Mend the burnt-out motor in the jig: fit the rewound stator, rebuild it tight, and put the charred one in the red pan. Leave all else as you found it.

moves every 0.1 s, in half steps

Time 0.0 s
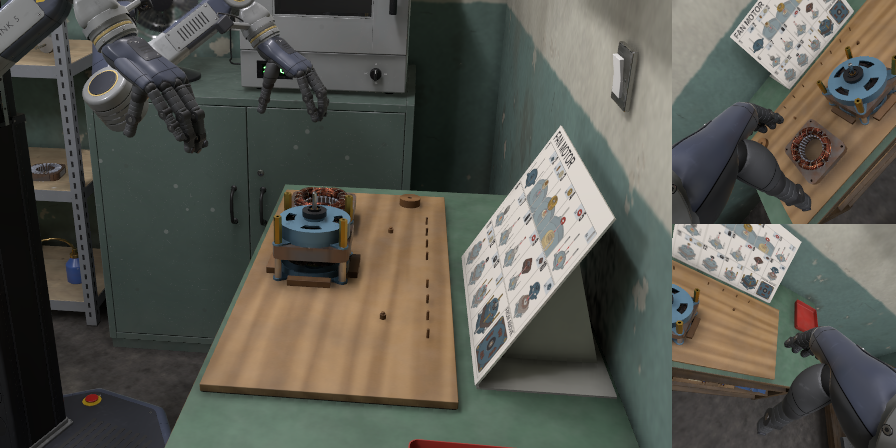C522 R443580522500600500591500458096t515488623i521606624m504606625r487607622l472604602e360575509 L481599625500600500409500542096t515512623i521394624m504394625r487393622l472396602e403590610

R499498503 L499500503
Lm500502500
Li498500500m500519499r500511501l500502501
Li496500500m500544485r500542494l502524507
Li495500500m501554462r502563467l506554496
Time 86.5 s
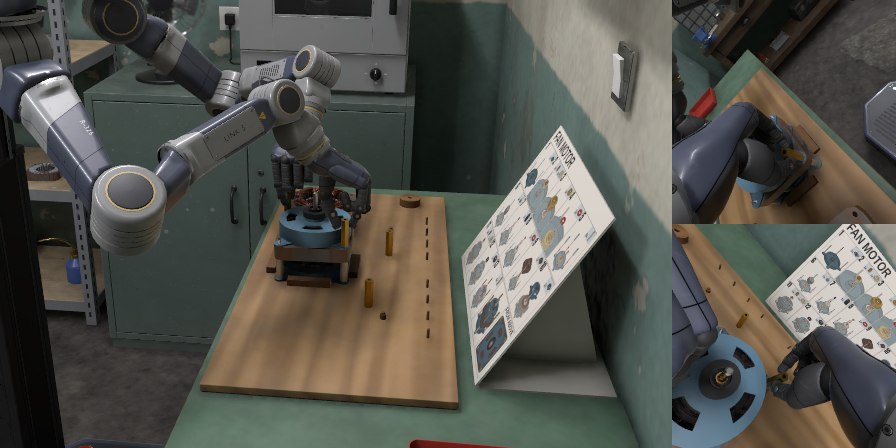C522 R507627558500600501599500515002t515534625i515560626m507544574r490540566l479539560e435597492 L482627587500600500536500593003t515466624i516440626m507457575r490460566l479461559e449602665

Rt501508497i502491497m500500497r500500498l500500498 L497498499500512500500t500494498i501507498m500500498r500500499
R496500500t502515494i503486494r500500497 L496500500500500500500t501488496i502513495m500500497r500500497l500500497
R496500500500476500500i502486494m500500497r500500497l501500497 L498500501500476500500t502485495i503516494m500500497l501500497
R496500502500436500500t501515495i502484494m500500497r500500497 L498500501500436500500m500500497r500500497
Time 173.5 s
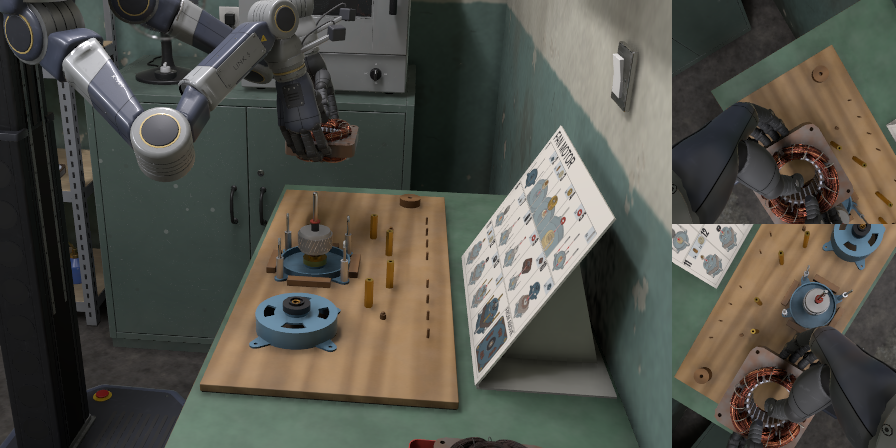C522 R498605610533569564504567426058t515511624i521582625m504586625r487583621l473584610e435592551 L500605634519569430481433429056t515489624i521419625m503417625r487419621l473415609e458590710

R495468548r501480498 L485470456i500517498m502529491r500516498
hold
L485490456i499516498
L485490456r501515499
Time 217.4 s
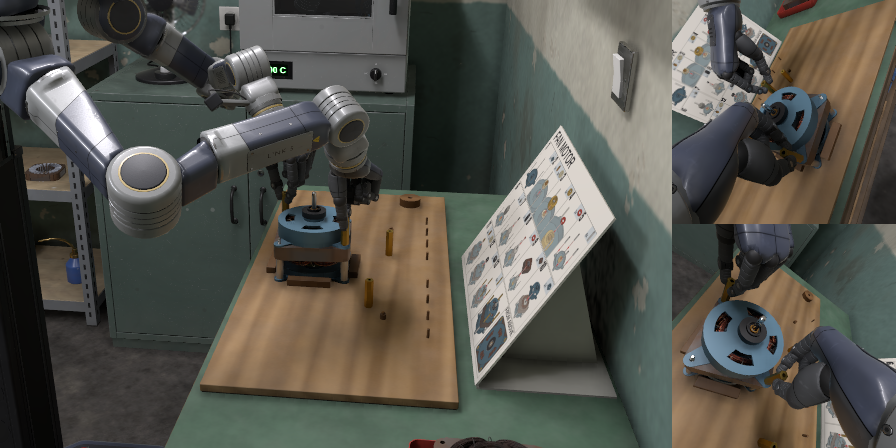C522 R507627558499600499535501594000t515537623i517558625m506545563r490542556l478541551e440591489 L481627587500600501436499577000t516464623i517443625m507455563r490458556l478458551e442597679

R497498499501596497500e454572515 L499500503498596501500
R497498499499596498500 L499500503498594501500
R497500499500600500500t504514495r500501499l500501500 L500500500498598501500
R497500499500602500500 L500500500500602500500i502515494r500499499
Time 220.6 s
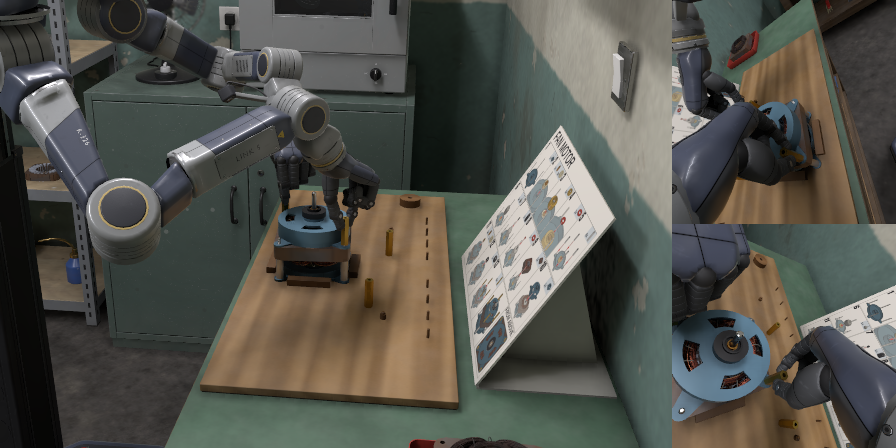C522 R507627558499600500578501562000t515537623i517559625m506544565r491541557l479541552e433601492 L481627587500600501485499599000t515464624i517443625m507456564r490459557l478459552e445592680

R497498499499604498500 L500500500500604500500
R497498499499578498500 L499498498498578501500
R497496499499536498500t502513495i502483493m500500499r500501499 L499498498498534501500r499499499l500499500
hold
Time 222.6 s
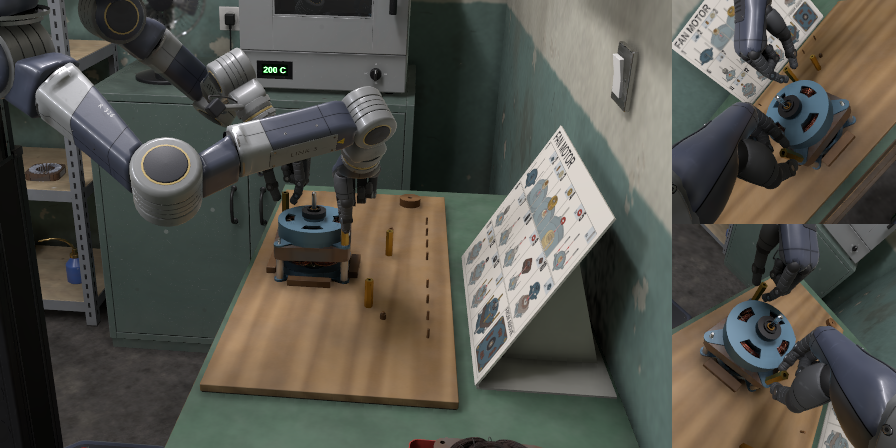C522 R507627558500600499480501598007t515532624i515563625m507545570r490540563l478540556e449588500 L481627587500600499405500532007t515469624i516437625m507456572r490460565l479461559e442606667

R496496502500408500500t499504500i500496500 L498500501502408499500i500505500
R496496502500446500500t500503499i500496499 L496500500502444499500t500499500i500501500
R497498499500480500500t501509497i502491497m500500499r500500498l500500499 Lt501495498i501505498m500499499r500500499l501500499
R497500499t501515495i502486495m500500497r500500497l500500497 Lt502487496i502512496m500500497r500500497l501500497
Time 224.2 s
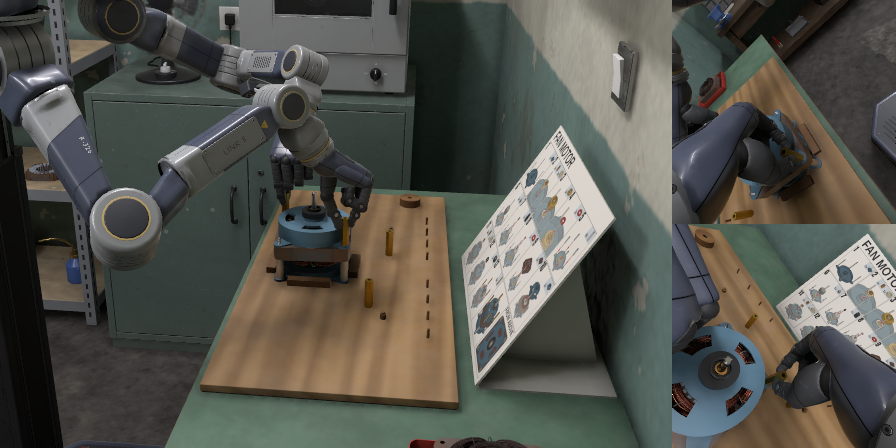C522 R507627558500600500596500526000t515537624i517558625m507545563r490542557l478541551e433606498 L481627587501600500525500597000t516464624i517442625m507456563r490458557l478460552e451590675

R497500499499530498500t499500500i501500500m500499501r501499501l500499501 L497498499500530500500t499500500i499500500m500500501r500500501l500501501
Rt499499500i501502500 L497500499t500501500i500498500r500501501l500501501
R497500499498496501500t499498500i500503500 L499500498500496500500t499503500i500497500
R497500499498466501500t500497500i500503500 L499500498500466500500t500502500
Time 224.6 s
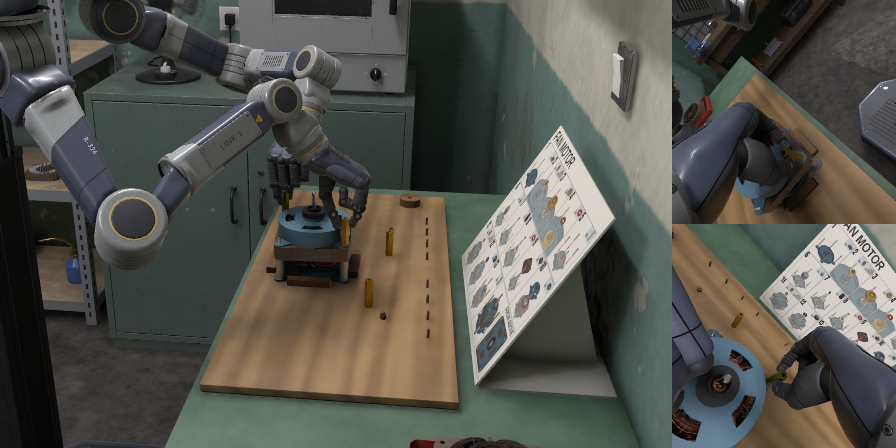C522 R507627558500600500599500515003t514535624i517561625m507544564r491541558l478540552e433607499 L481627587501600500537500593004t515467624i517440625m507456564r490459558l478460552e453589673

R497500499501424502500 L498500501500426500500e461516536
R497498499501404502500t500498500i499501500m500500503r500500502l501500502 L496500500500404500500t500501500i500499500m500501503r500500502l501500502e447534534
R500496500502400499500t501498500m500500506r500498503l501498503 L496498500500400500500t500502500i499498500m500501505r500500504e448550511
R500496500502400499500i499501500m500500506 L497498499500400500500m500500504l500500503
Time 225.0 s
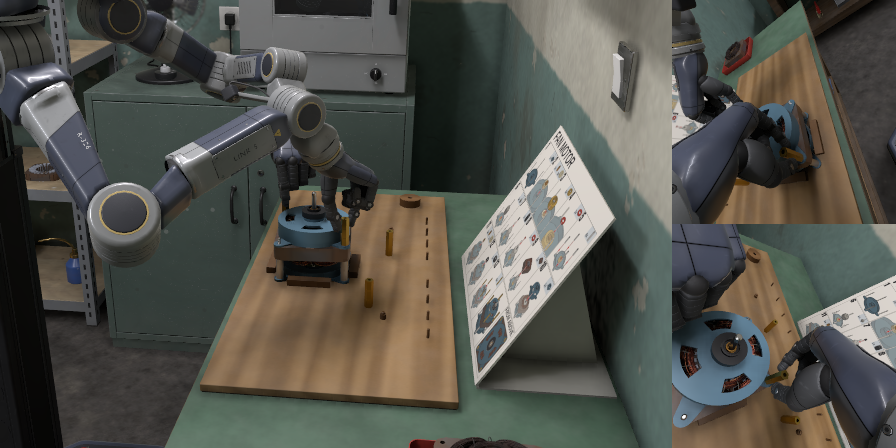C522 R507627558499600499570501572007t514532624i517563626m507544567r491540560l479540554e434602493 L481628587500600501473499596006t515468624i516438625m507457567r490459560l479460554e442597679

R500498500502400499500m500500502r499500502l500499502 L499498498499400498500m500500502r500500503l500500503
R500498500502398499500t500499500i499500500m500500502r499500502l500500502 L499498498499398498500t500501500m499500502l500500503
R500498500502394499500i499500500m500500502r500500502 L497498499500394500500r500500502
R498498501500392500500t500504500i500495500m499500504r500501504l500500504 L498500501500392500500t500496500i500504500m500499505r500501503l500501503
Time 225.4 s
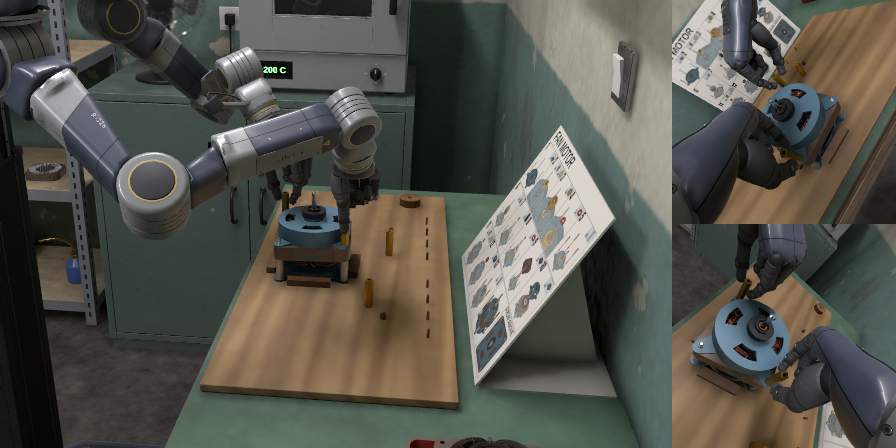C522 R507627558500600499509501600008t515531624i516564626m507543571r490539562l479539556e445592498 L481627587500600500418500558008t515470624i516437625m506457570r490459563l478460557e440606671

R498498501500394500500 L498500501502394499500
R496496502500412500500t500504500i500495500 L496500500502412499500i500504500e536510412
R496496502500454500500t501500500i500497499 L496500500502452499500t500499500i500501500
R498498501500486500500t501506498i501492497m500500499r500500499l500501499 Lt501494498i501506498m500500499r500499499l501499499
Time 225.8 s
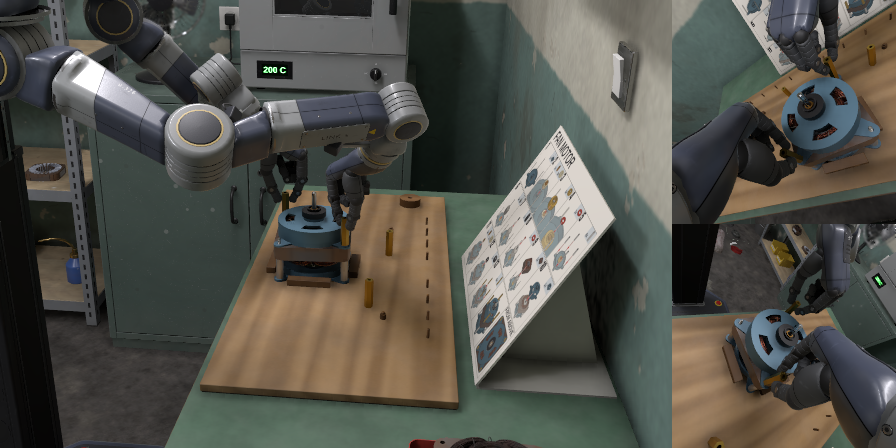C522 R507627558500600500442500581003t515533624i516559626m506544574r490540566l479539560e456581511 L481627587501600499400501490003t515466624i516440625m507456574r490460566l478461560e445610655

Rt501513496i502487495m500500497r500500497l501500497 L496500502503498501500t501488496i502512496m500500497r500500497l501499497
R497498499t501516494i502485494l501501497 Lt501485495i502515494
Rm500500497r500500497 L497500499m500500497r500500497l501500497
R497498499500518500500t502515495i503485495m500500497r500500497l501500498 L497500499500516500500t501486495m500500497r500500497
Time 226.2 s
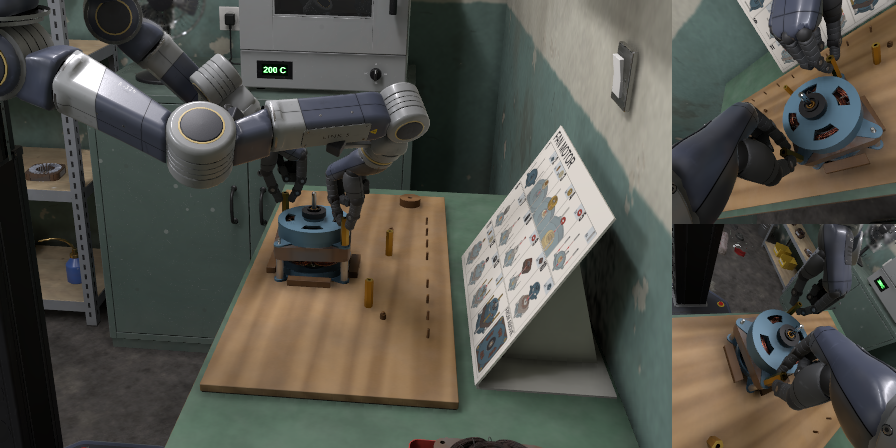C522 R507627558500600500441500581000t515536623i516557625m506544571r490541562l479540557e456580512 L481627587500600500401500489000t515464623i516442624m507456571r490460563l479461557e446610654

R497500499500558500500i503485494m500500497l500500498e468532446 L497500499500558500500m500500497r500500497l500500498
R497500497499592498500m500500497r500500497l500500498 L498500501501592502500i502514495m500500497r500500497l500500498
R497500497499606498500 L496500502500606500500m500500497r500500497l500500498e470472591
R497500497500608500500m500500497r500501497l500501498 L497500499500608500500
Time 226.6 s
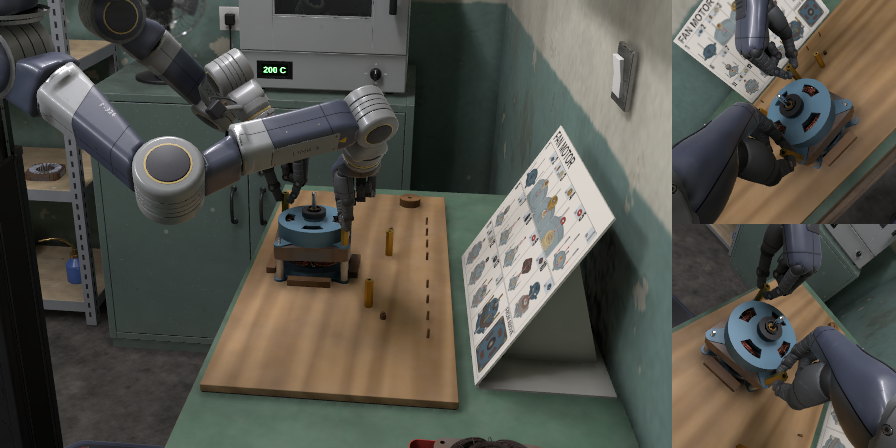C522 R507627558500600499497501600000t514536623i517558625m506544568r490540559l479540554e445591498 L481627587500600501412500547000t515464623i516442625m507456567r491460559l479461554e441606670

R497500497502604499500 L498500501500604500500m500500497r499499498l500499498
R497500497502602499500t504514495m500500497l500501498e449538472 L498500501498602501500
R497498497500602500500m500500497r499501498l500501498 L498500501498600501500m500500497
R497500497500600500500 L500500500498600501500m500499498r500499499l500499499
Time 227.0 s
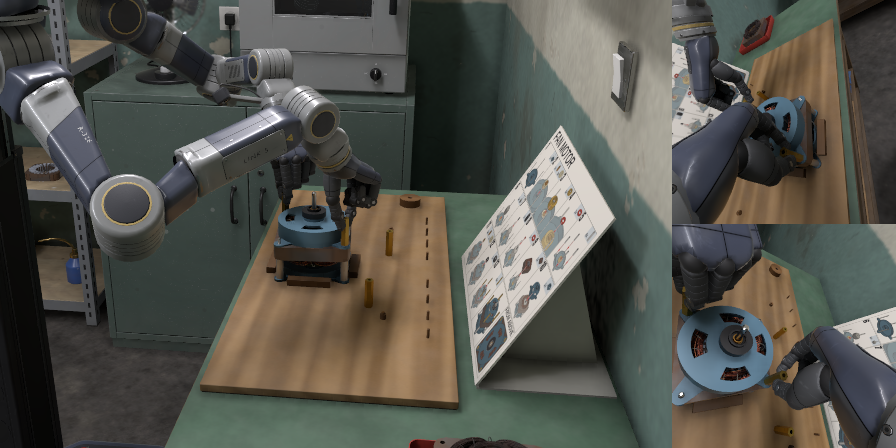C522 R507627558499600500568501573000t515537623i517558625m506544564r490542557l478541552e434600492 L481627587500600501470499596000t515464623i516442625m507456564r490459557l479460552e443596679

R496500500499602498500 L500500500498602501500
R496498500499602498500t502512496i501486495m500501499r500501500 L498498501500600500500t501488496i502512495
R497498499499568498500t501505498i501494498m500501500 L499498498500568500500t500495499i501505499
Rt500499500i501500500m500500501r500499500 Lt500501500i500499500m500501500r500501501l500501501
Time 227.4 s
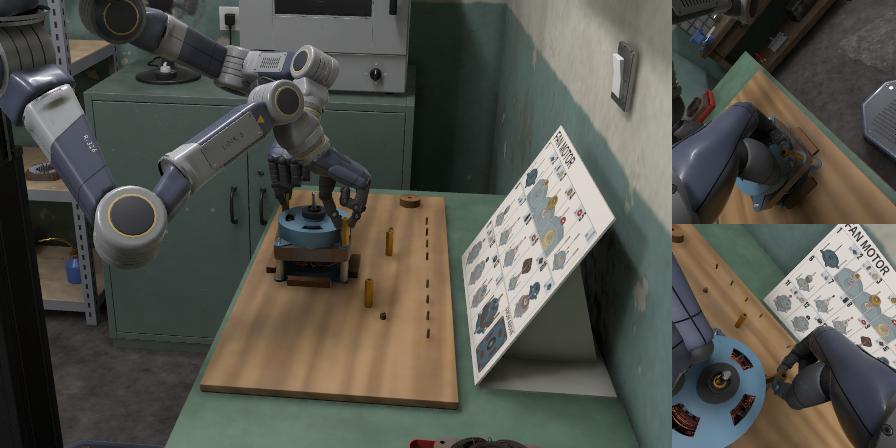C522 R507627558500600500599500515001t515536623i516558625m506545563r490542556l478541551e434605498 L481627587501600500536500593001t516465624i516442625m507455563r490459556l478459551e452590673

Rt500498500i501502500m500499501r500499500 L497500499t499502500i500498500
R496500500498496501500t500498500i500503500 L497500499500496500500t499502500i500497500
R497500499498462501500t500498500 L497500499501462502500
R499500498500422500500e493480464 L498500501501422502500e459518537
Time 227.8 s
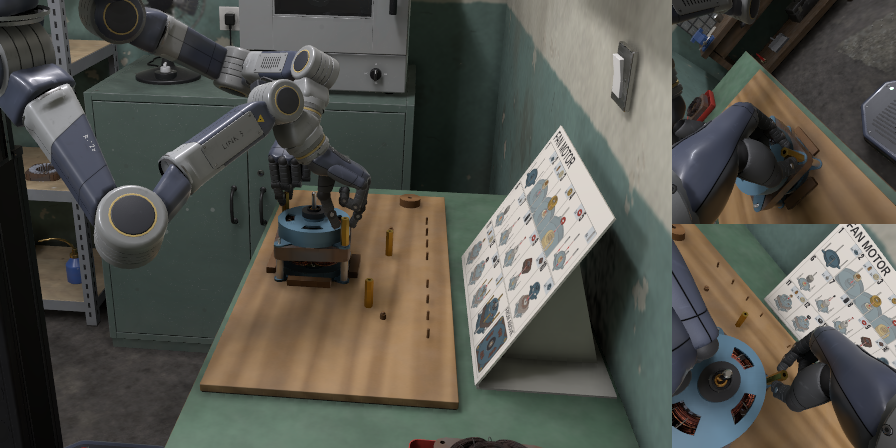C522 R507627558500600499597500526004t515533624i517562625m506544564r490541556l478541551e433605496 L481628587500600500526500597005t516467624i516439625m507456563r490460557l478460552e450592674

R497498499500404500500i499501500m500500501r500500501l500500501 L496500502500404500500
R497498499500402500500t500498500m500499505r500499502l501498503 L496498500499404498500t499501500i499499500m500500502r500500502l501500502
R500498500503402501500i499501500m500500503r500501504l501497503 L497498497499404498500t499502500i499498500m499501507r500499505
R500498500503402501500m500500502r500500504l501498502 L497500499500402500500l501501505
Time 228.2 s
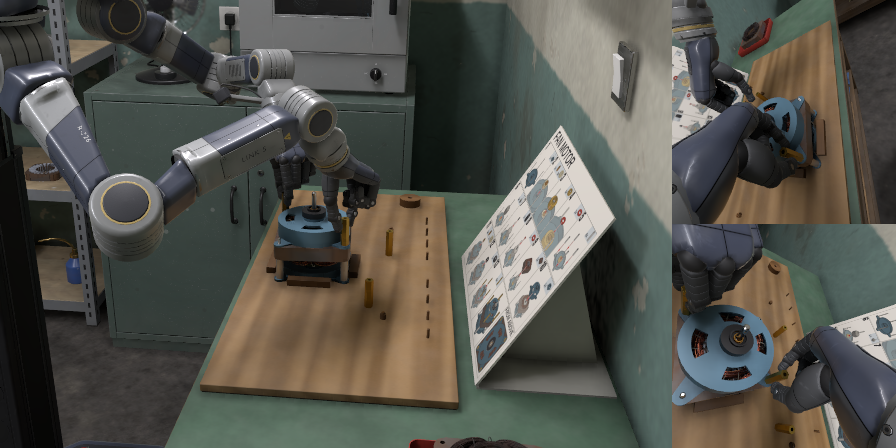C522 R507627558500600499555501584007t515532624i516563626m506543567r490541559l479539553e436598491 L481628587500600500455500589006t515468624i515437625m507456566r490460560l479460554e441597680

R500498500502400499500m500500502r500499504l500500502 L500500500500398500500t500502500m500500503r500500503l500501504
R501498502500394500500t500499501r500498503l500500502 L499498498500394500500m500500502r500500502l500501504
R499498503500392500500t500503501i500495500m500500507r500499505l500500505 L497498499502392499500t500496500i500504500m500500505r500501504l500500503
R496498502503394501500r500500504 L498500501502392499500t500496500e539522405
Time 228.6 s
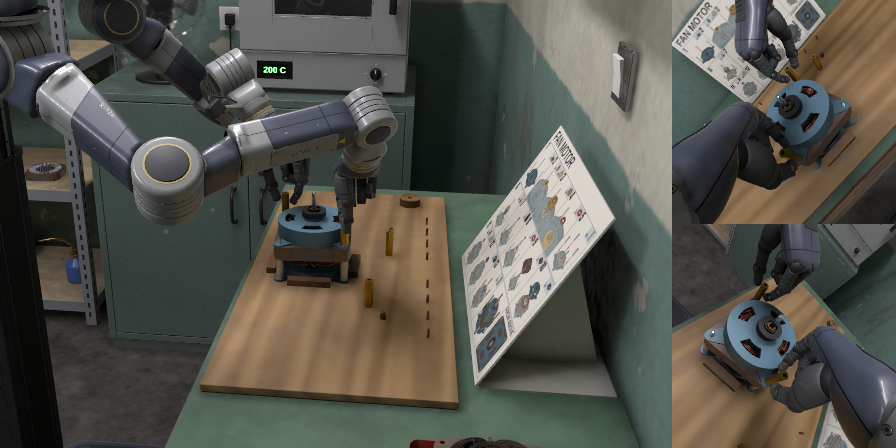C522 R507627558500600499478501598007t515531624i516563626m506543570r490540564l478539557e449587501 L481627587500600499405500530007t515469624i515437625m506457571r490460564l479461559e443606667

R496498502503410501500t500505500i500495500 L498500501502410499500i501504500
R498496501500450500500t500504499i500496499 L496500500502450499500t500501500i500502500
R497498499497484499500t501510497i502490497m500500498r500501498l501501498 L496500500503482501500t500497499i500504499r500500499l500500499
Rt502516494i503485494m500500497r500500497 L496500502t501490497i502510496m500500497r500500497l500500497
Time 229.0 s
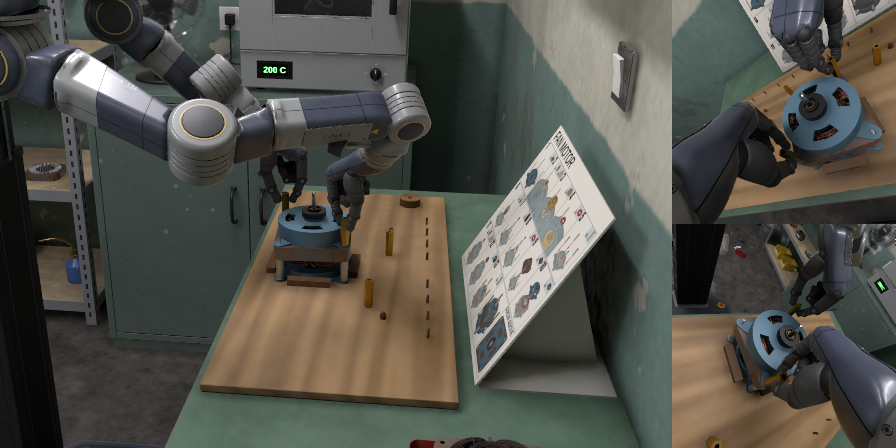C522 R507627558500600500440500580001t515535624i516558626m506543574r490540566l479539559e456579512 L481627587500600499401500487003t515466624i516441625m506457574r490460566l478461560e447608655

R497498499499518498500t502516494i503484493m500500497r500500497l501500497 L498500501502518499500t502484495i503516494l501500497
R497500499500560500500t502516494i502484493m500500497r500500497l500500498e468534442 L497500499502562499500m500500497r500500497e483488562
R497500497500594500500m500500497r500500497l500500498 L496500500501596502500m500500497r500500497l501499498
R497498497500608500500i502484494m500500497r500500497l500500498 L496500500501606502500i502513495m500500497r500500497l501500498e468470597
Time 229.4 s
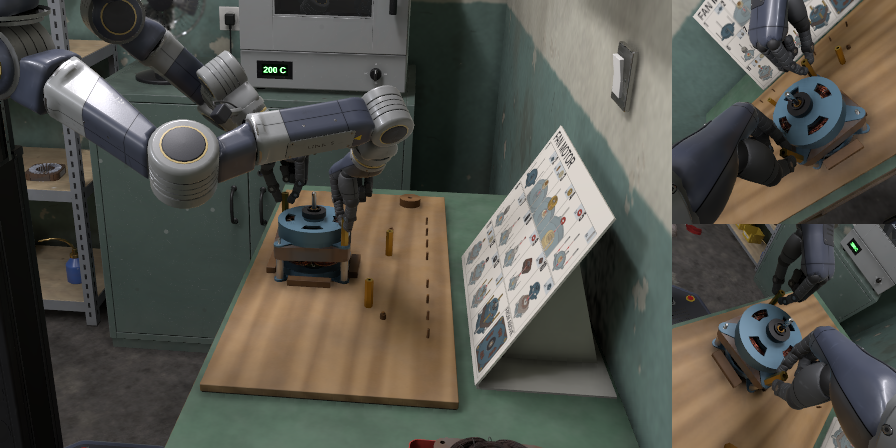C522 R507627558500600499475501597000t515536624i516558625m506543570r490540562l479540556e450586501 L481628587500600501404500528000t515464623i517443625m506457570r490460562l479460556e444606666

R497498499501610497500m500500497r500500497l501501498 L496500502500608500500m500500497r500500497l500500498
R497498499501606497500 L498500501498606501500m500500497r500500497l500500498
R497498499502602499500t503515495m500500497r500501497l500501498e446554486 L498500501498602501500
R497498499500600500500 L498500501498600501500m500500497r500499498l500499498
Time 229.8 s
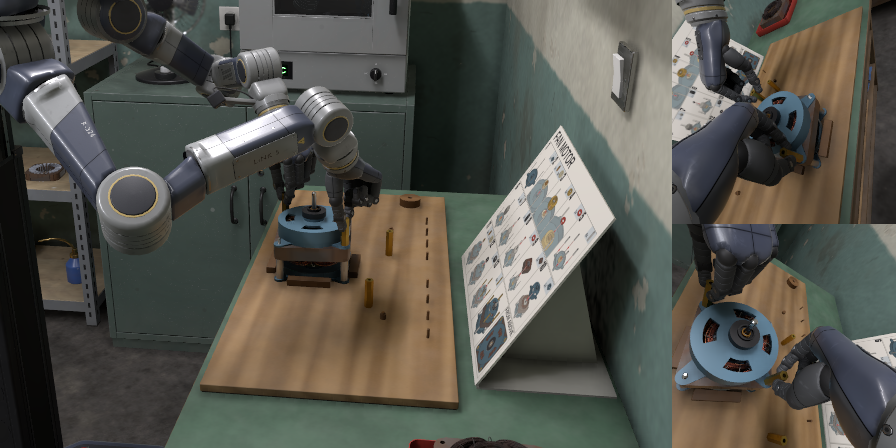C522 R507627558500600500553501585000t514536624i517558625m506544566r490541559l479541553e436599492 L481628587500600501453499588000t515464623i516442625m507456566r491460559l479460554e442596680

R497498497499600498500m500500497l500500498 L498500501498600501500
R497498497499602498500m500501498r499501499l500501499 L500498500498602501500
R497498499499602498500 L500498500498600501500m500499498r499499499l500499499
R497498499499570498500 L499498498498570501500
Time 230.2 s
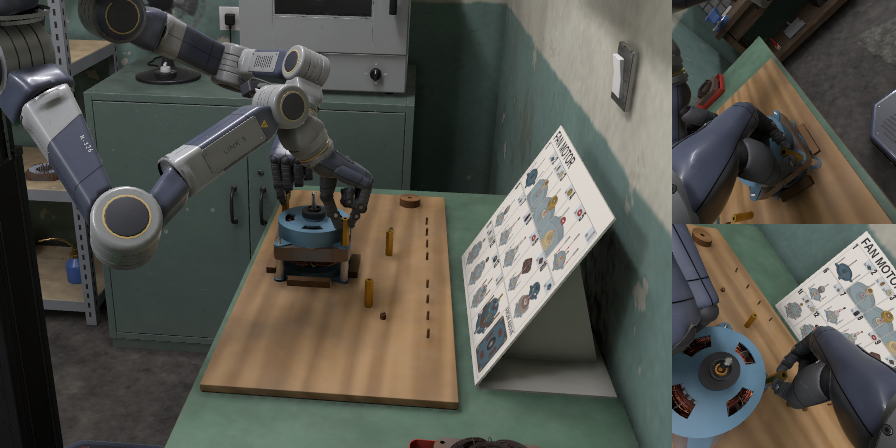C522 R507627558500600500597500525000t515537624i517558625m506544563r490542557l478542551e433605497 L481628587500600500527500596000t516464623i517442625m507456564r490459557l479459552e451589675

R497498499499528498500m500501499r500501499
L497498499500506500500r500499499l500500499
hold
Rt502512496i502485495 Lt500488496i501512496
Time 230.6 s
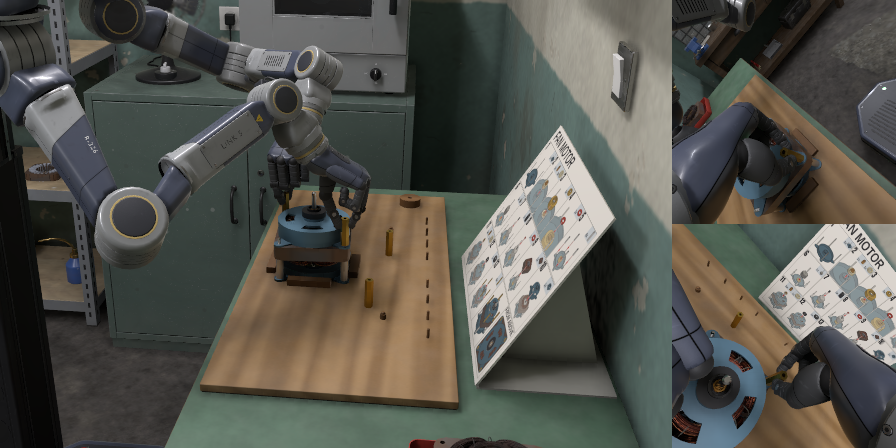C522 R507627558500600500599500513000t515536624i517558625m506545563r490542556l478542551e433606499 L481627587500600500539500592000t516464623i516442625m507455563r490458556l478458551e453589673

Rt501505498i501494498 Lt500495498i500505498
R497498499500498500500t500499500i500501500 L497500499500498500500t500501500i500499500r500501501l500500501
Rt500498500i500502500 L497500499500496500500t500502500i500498500
R497498499500494500500t500497500i500503500 L497500499502494499500t500502500i500497500
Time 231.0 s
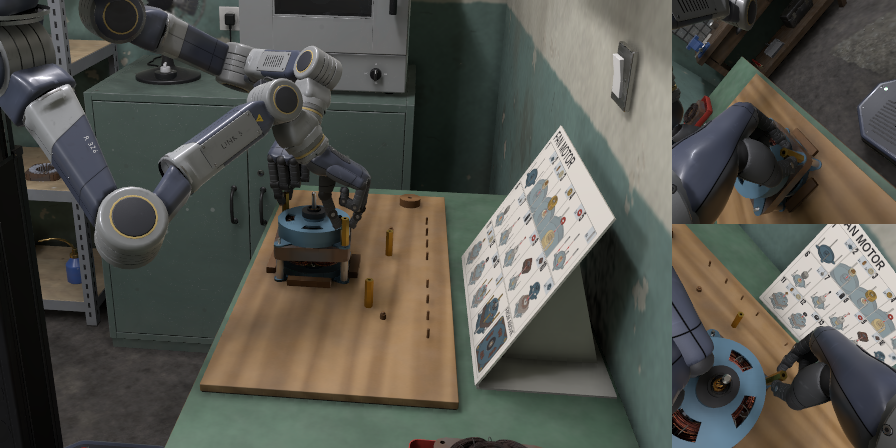C522 R507627558500600500599500514004t515534624i517561626m506545563r490542556l478542551e433606499 L481628587500600500537500593004t516467624i516440625m507455562r490459557l478458552e453589673

R497500499500462500500t500497500i500503500 L497500499502462499500
R497500499501422502500 L498500501500422500500e460514539
R497498499500402500500t500498500i499501500m500498503r500498503l500500502 L496498500500404500500t500501500m500500502r500500501l501500501e449534533
R498496501500400500500t500498500m500498507r500498506l501498505 L496498500500400500500t500502500i500499500r500501504l501501503e450550511
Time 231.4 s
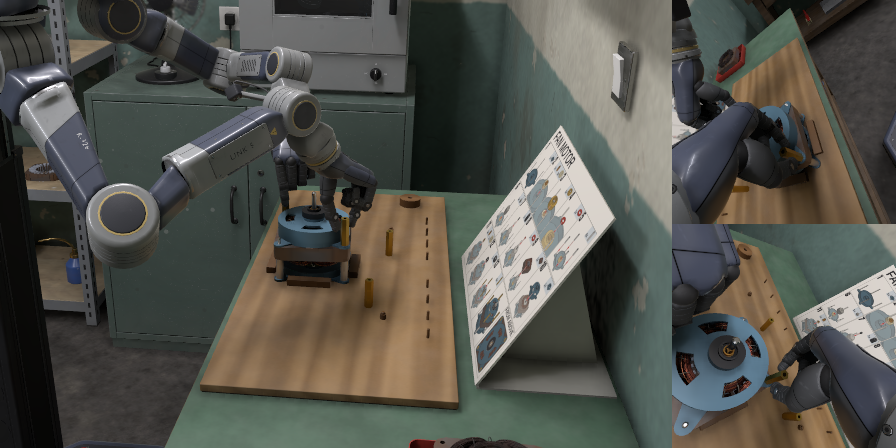C522 R507628558500600499575501566007t515531624i516563626m506544564r490541558l478542553e433603493 L481628587500600501480499598006t516468624i516438625m507456564r490459558l478459552e445593679

R500498500500400500500i499501500m500499505r500498506l500499503 L497498499499400498500t499502501i499498501m500500505l500501503
R500498500503400501500m500500503r500500502 L499498498499400498500t499502501m500501504r500500506l500502505
R498500501503398501500m500500502r500500502l500500502 L499498498500398500500m500501507r500500504
R498498501502394499500m500500502r500501503 L499500498500394500500r500499503l501501503
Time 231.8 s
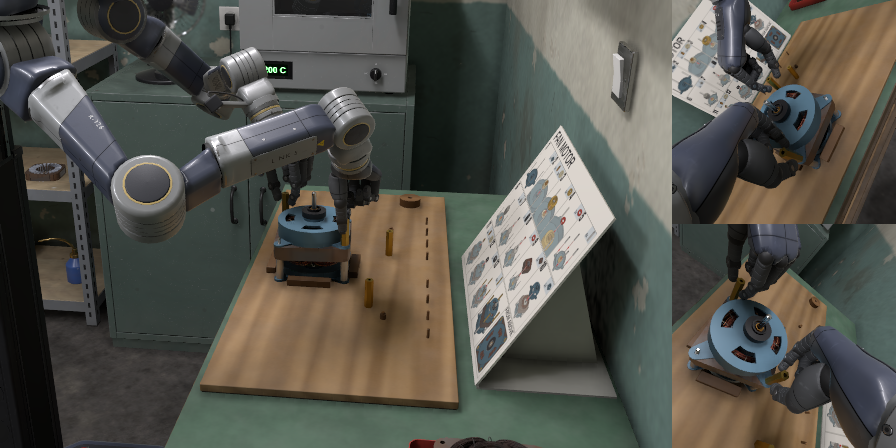C522 R507628558500600499507501600008t515530624i516564626m507543569r490540563l478540556e441594495 L481628587499600500417500556009t515470625i515436626m507457570r490460564l478461558e440603675

R498498501500392500500t500504501i500494500m500500505r500500504l501498504 L498500501502392499500t500494500i501506500m499500506r500500502l501500502
R499498503500394500500 L498500501502394499500r500500502e537524403
R499496503502414499500t500504500i501494499 L498500501502414499500t500498499i500503499
R498496501500454500500t500502499 L496500502502452499500t501493498i501508498m500500499r500500499
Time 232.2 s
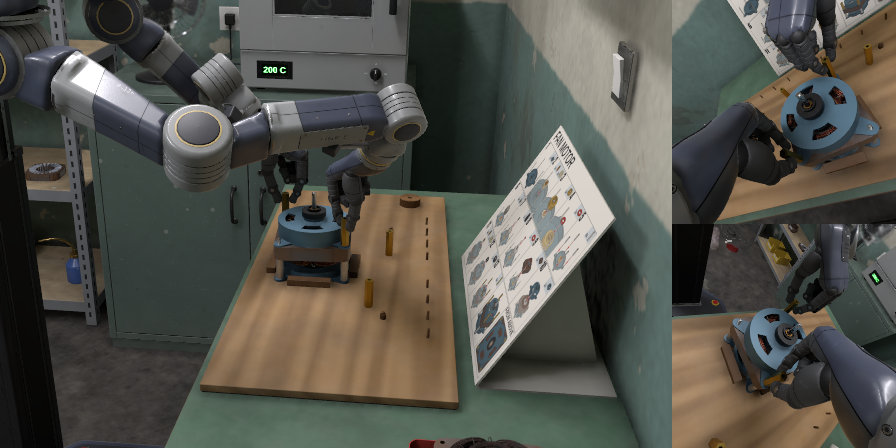C522 R508627559500600500442500581003t515533625i516559626m507543574r490540566l479539559e455581510 L481627587500600499400500490003t515467624i516441625m506457575r490460566l479461559e445609657

Rt500508497i501491497m500500499r500500498l500501499 Lt501486495i502513495m500500497r500500497l500500497
Rt501514495i502486495m500500497r500500497l500500497 Lt502483494i503517493
R497500497500522500500t502516495i503484494r500500497l501500497 L496500500503522501500m500500497r500500497
R497500497500564500500i503484494m500500497r500500497l501501497e465538439 L497500499503566501500m500500497r500500497l501499498e484486564
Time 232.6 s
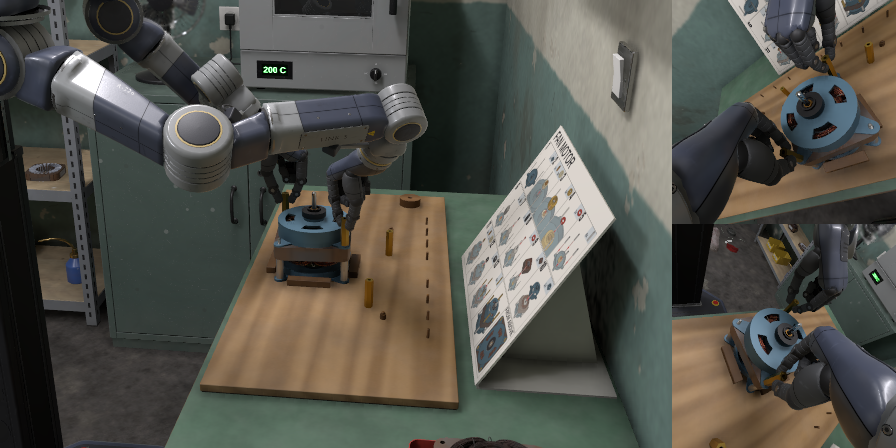C522 R508627558500600500451500587000t515536624i517557625m507543571r490540563l479539556e455581510 L481628587500600500400500501000t515464624i516443625m506456571r490460562l479461556e446609656

R497500497499596498500t502515495m500500497r500500497 L497498499500596500500t501485495i503516494m500500497r500500497l501499498
R497500497499608498500m500500497r500500497l500500498 L496498500500608500500t501484495m500500497r500500497l501499498e469470594
R497500497502610499500t503515495m500500497r500500497l500500498 L496500500500608500500m500500497r500500497l500500498
R497500497502606499500 L496500502498604501500
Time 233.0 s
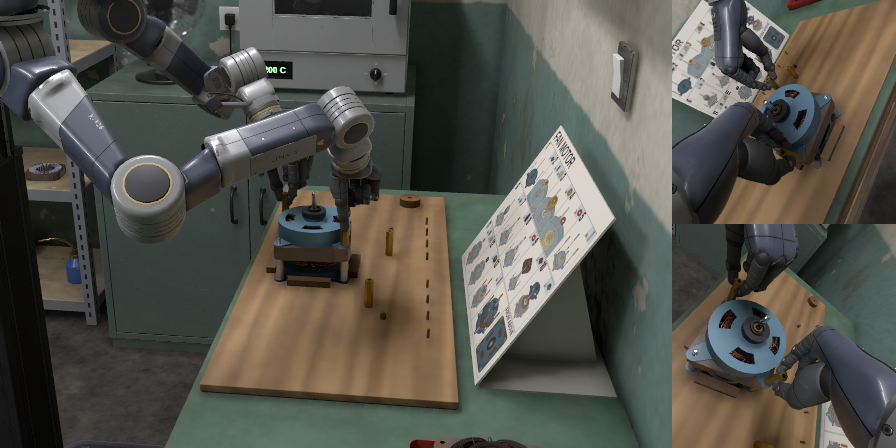C522 R507627558500600499528501596000t514536624i517558625m507544567r490540559l479540554e441594495 L481628587500600501431499572000t515464624i517442625m506456567r490460559l479460553e440603674

R497500497500602500500t504514495m500500497r500501497l500501498 L498500501498602501500m500500497r500499498l500500498
R495500498500600500500 L498500501498600501500
R495500498501600497500m500500497l500501498e477526503 L498498501498600501500t503485495m500500497l500499499
R496500500499602498500m500501498r499501499 L500498500500602500500m500499498r499499499l500499499
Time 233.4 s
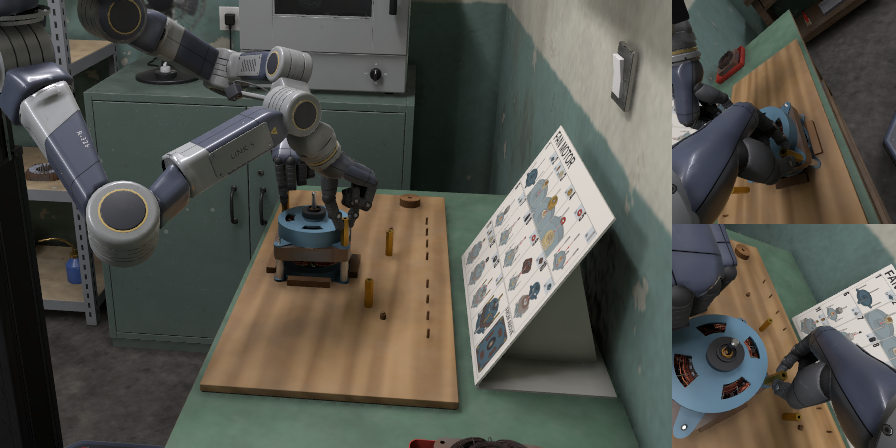C522 R507627558500600500587500550000t515537624i517558626m507544564r490541557l478541551e433602492 L481628587500600501500499600000t515464624i517442625m506456564r491459557l479459552e445593679

R496498500500600500500t503511496i502486495r500501499 L499498498500600500500t502488496i501513495
R496498500500566500500t500504499i500495499m500500501 L499498498498566501500t500495499i500505499m500500501r500500499
Rt499499500i500501500r500499501l500500501 Lt499500500i500499500r501501501l500501501
R496500500499502498500t500498500i500502500r500499501 L497500499500502500500t499501500i501498500
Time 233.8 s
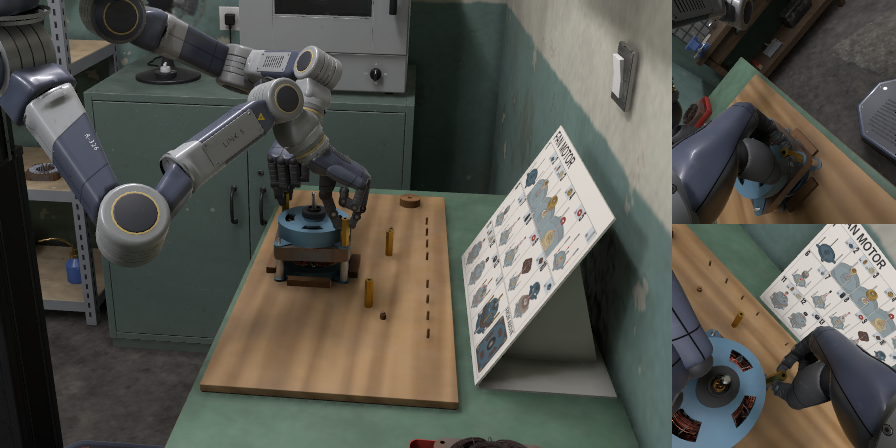C522 R507627558500600500599500514002t515535624i517560626m507544564r490541557l478541551e434605498 L481628587500600500538500593002t516466625i516441626m506456564r491459557l478459552e453590673

R497500499499492498500t500497500i500503500 L497500499500492500500t498502500i500497500
R497500499500458500500t500497500i500503500 L497500499500458500500t499503500i500497500
R498500501501420502500 L497500499500420500500t499503499i500497500e458516540
R499498498500402500500i499501499m500500502r500500502l500500501 L496498500500402500500i500498500m500500502r500500501l501500501e447536529
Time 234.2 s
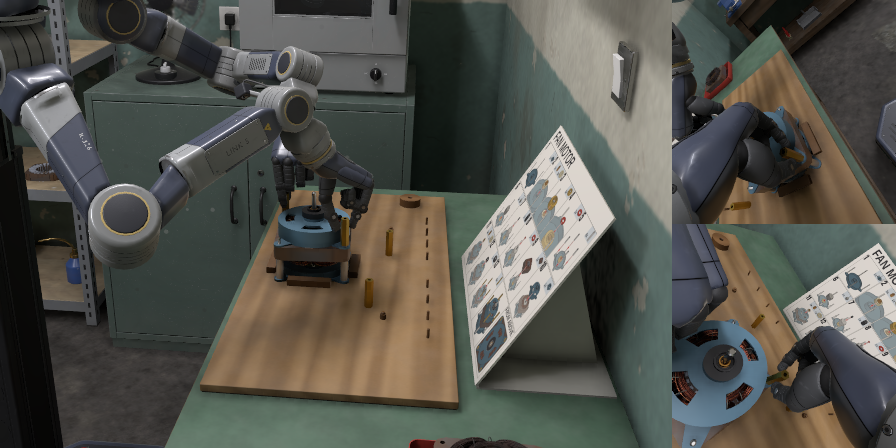C522 R507628558499600499585501552006t515532624i517563626m507544565r490541557l478541552e433603494 L481628587500600501497499600007t514469624i516437626m506456565r491459558l478460552e448592678

R499496498500398500500t500498500m500499506r500500504l500500503 L496498500500400500500t500501500i499499500m500501505r499500504l501501504e450552506
R500496500502400499500m500500503l501498505 L497498499500400500500i499499500m500500504r499501504l500501503
R501498502502400499500m500500502 L500498500500400500500t501501501m500499504r500502503
R500498500503398501500m500500502r500500502l500500502 L500500500500398500500m500499504r500501503l500500502
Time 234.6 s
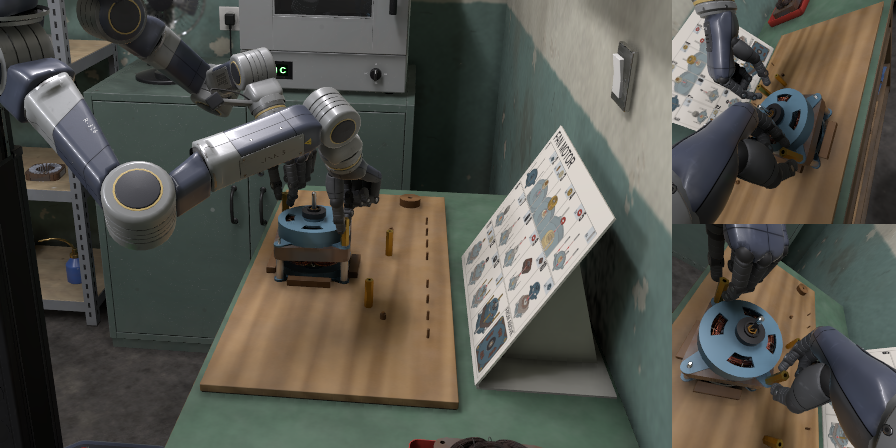C522 R507628558500600499525501597008t515531624i516564625m507543569r490541562l479539557e439595492 L481628587500600500429500570009t515470625i516436626m506456570r490461562l478461556e439602677

R500498500503394501500r500500502l500500502 L499500498502394499500m500500502
R498498501502392499500t500504500i500497500m499500505r500500504l500500503 L497500499502392499500t500494500i500505500m500501503r500499503l501500504
R498498501500394500500 L498498501502392499500
R496496502500420500500i500496500 L496500502502418499500i500506500m500500502
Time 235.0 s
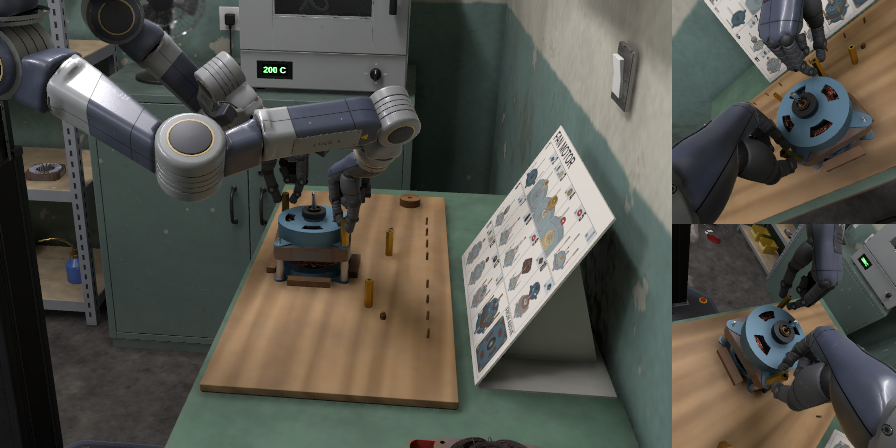C522 R507627558500600500449500586004t515533624i516561625m506543574r490541566l478539560e453583506 L481627587500600499400500499003t515466625i516440626m506457574r490460566l479461560e443610659

R496496502500462500500t500503500i500496500 L496500500502462499500t501495498i501505498l500500499
Rt501502499i500498499 Lt501489496i502510496m500500498r500499498l500500498
Rt501507498i501494498m500500498r500500498l501500498 Lt501485494i502514494m500500497r500500497l500500497
Rt501508498i501494498m500500497r500500497 L496500502502500499500t501485494i502515494m500500497
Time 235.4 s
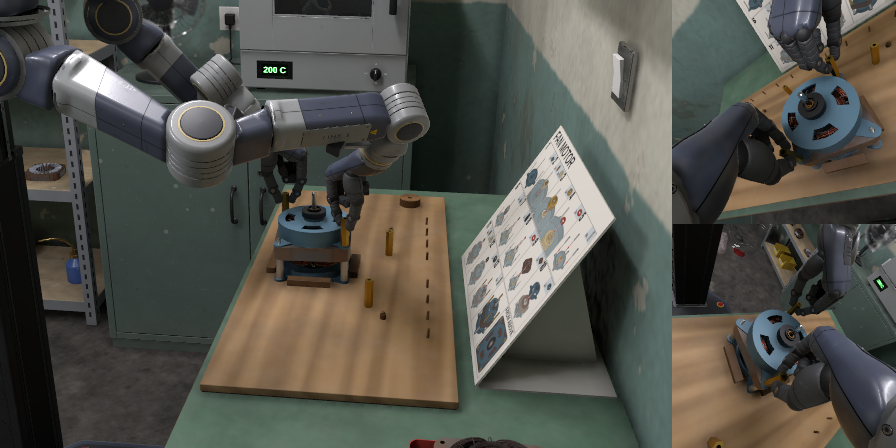C522 R507627558500600500441500581001t515534624i516558625m506543573r490541565l479539559e456580511 L481628587500600500401500489000t515464624i516442625m506456572r491460563l479461557e445611654

Ri501494498m500500497l501500497 Lt501485495m500500497r500500497l501500497e504494500
Rt501509498i501493498m500500497r500500497 Li503515494m500500497r500500497
Ri501492498m500500497l500500498 Lt501488496i502513495m500500497l501499498
Rm500500497r499500497l500500498 Lt500493498i501508498m500500497r499500497l500500498
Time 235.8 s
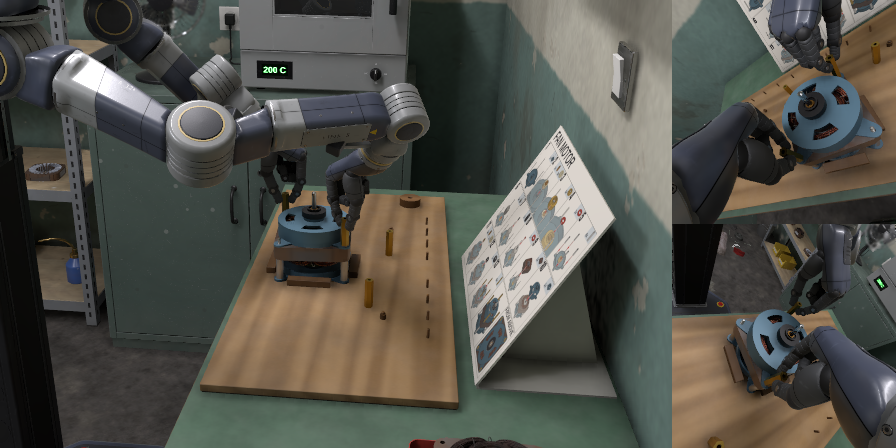C522 R507627558500600500441500581001t515535624i516558625m506544569r491541561l479540556e456580511 L481628587500600500401500489000t515464624i516442625m506456568r491460560l479460554e445610654

Rm500500497l500500498 Lt500495498i501506498m500500497l500500498
R498500501t502509497i501492497m500500497r500500497l500501498 Lm500500497r500499498l500500498
R498502501 Lm500500497l500499499
Rm500500497r500501498l500501498 Lt500494499m500499498l500499499
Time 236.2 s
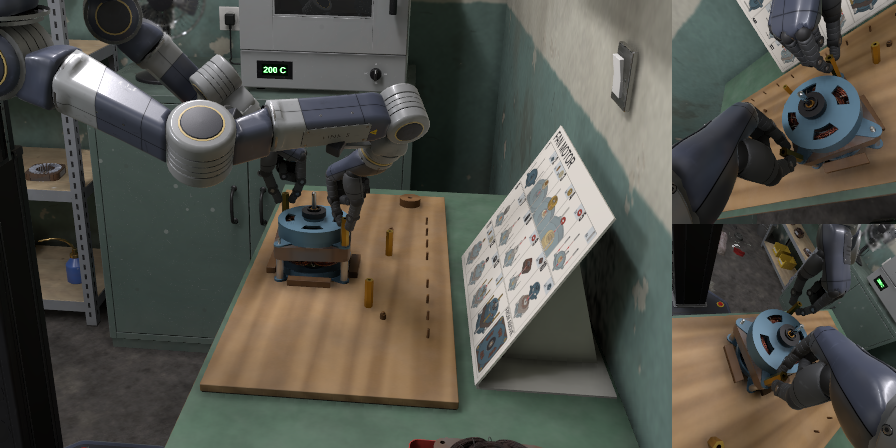C522 R507627558500600500441500581001t515535624i516558625m506544566r490540558l479541553e456580511 L481628587500600500401500489001t515464624i516441625m507456564r490459558l479460552e445610654

Lr499499499
Rt501511497i501491497m500501497r500501498l500501498 Li501508498l500499499
R496500500499506498500t501513496i502488496r500501499e498498490 L497498499500508500500i501507498r500499499
R497500499499544498500t501515495i502487495r500501499e476524454 L498500501500544500500r500499499
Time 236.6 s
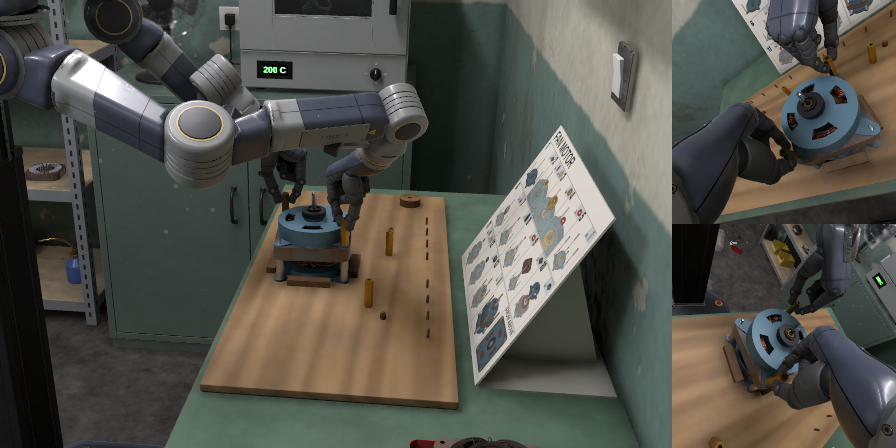C522 R507627558500600499447501584001t515536624i516558625m506545563r490542556l478542551e456580510 L481628587500600500400500497001t515464624i516441625m507455564r490458557l478459551e445610655

R497502499500584500500t502516494i502486494r499502499 L498500501501584502500
R497500499500604500500e436560423 L498498501500602500500t501493498i501507498e470474591
R497500499500608500500 L498500501500608500500t501491497i501509497r500499500
R497500499502606499500 L498500501498606501500t501489496i501511496m500500499
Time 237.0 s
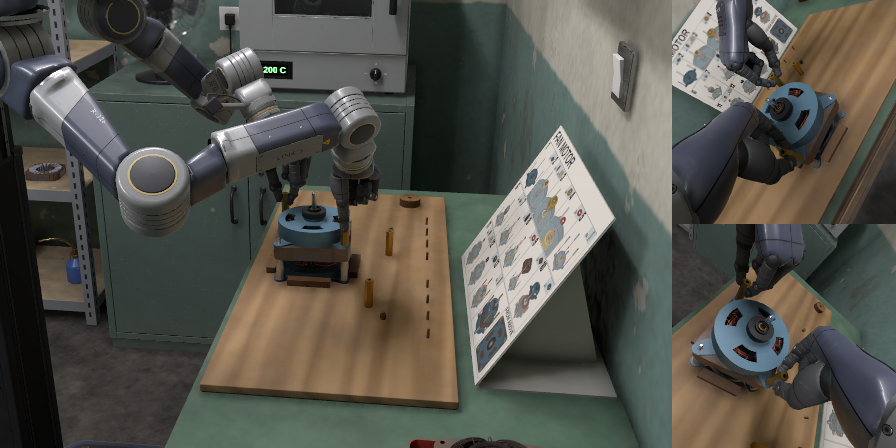C522 R507628558499600499520501598000t514537623i516558625m506545563r490543556l478542551e443591495 L481628587500600502426499567001t516464624i516441625m507455564r490457556l478459551e440605672

R497500499501602497500e442556477 L498500501498602501500t501487495i502514495r500499499
R497500499501602497500 L498498501498600501500t501486495i503515494
R497500499502602499500e468542512 L500498500498600501500t501485495i503516494
R497500499500602500500 L500498500498602501500t501486495
